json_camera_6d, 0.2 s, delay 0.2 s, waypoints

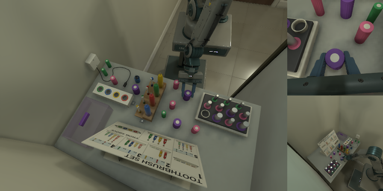R 231 -5 782, -1 92 40, -98 -8 17, 37. Camera 775, -11 -42 -90
{"arm": {"position": [0.231, -0.005, 0.782], "rotation": [-0.187, 0.388, -0.902, -0.982, -0.085, 0.167], "gripper": 0.037}}

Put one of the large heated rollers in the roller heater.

{"arm": {"position": [0.231, -0.019, 0.745], "rotation": [-0.188, 0.391, -0.901, -0.982, -0.079, 0.171], "gripper": 0.027}}
